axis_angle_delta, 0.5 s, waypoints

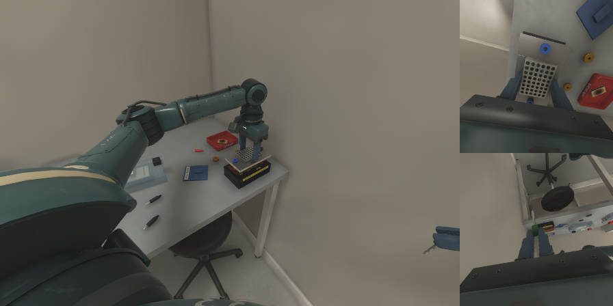R 409 -146 190, 21 67 -71, -95 32 2, 10. L 531 279 99, 1 -1 -100, 31 95 0, 55. Base. Head 36 37. Camera 100 51 458, 65 47 -60, 58 -81 0

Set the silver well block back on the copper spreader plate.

right position: 0.0 0.0 0.0; gripper: 0.0
left position: 0.0 0.0 -1.0; gripper: 4.3
base: 0.0 0.0 0.0
